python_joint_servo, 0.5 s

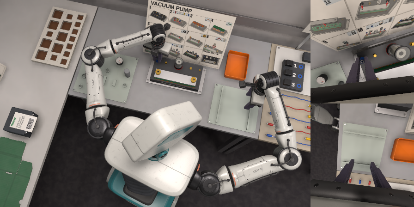R joints 103 49 -86 90 99 -104 120, 490 -277 982, 0 0 -100, 98 22 0, 56. L joints 95 39 -88 85 94 -96 -130, 521 216 916, 0 0 -100, 5 -100 0, 15. Torso joints 293. Base. Camera -69 -76 2267, 26 14 -96, 45 -89 -1
right.servo_j([1.795, 0.849, -1.500, 1.574, 1.727, -1.809, 2.097])
right.gripper.move(0.056)
left.servo_j([1.665, 0.677, -1.530, 1.492, 1.636, -1.679, -2.267])
left.gripper.move(0.015)
torso.move(0.293)
base.move(0.000, 0.000, 0.000)

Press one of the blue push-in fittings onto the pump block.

right.servo_j([1.793, 0.845, -1.501, 1.567, 1.726, -1.810, 2.094])
left.servo_j([1.646, 0.677, -1.536, 1.491, 1.623, -1.662, -2.268])
left.gripper.move(0.000)
